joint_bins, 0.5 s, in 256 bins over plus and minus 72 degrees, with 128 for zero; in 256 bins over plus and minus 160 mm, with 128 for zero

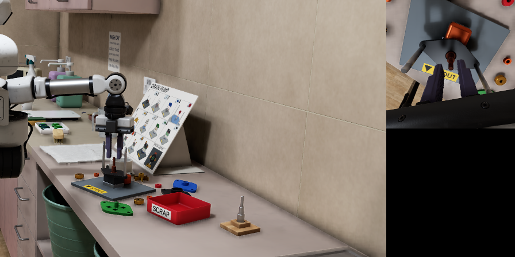R joints -86 106 78 109 71 96 -76, 634 214 1025, 1 0 -100, 77 -64 1, 22. Torso joints 614. Base. Camera -60 -1390 1434, 51 84 -18, 86 -51 6

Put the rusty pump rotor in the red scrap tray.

128 126 132 130 131 125 127 0 128 128 128 128
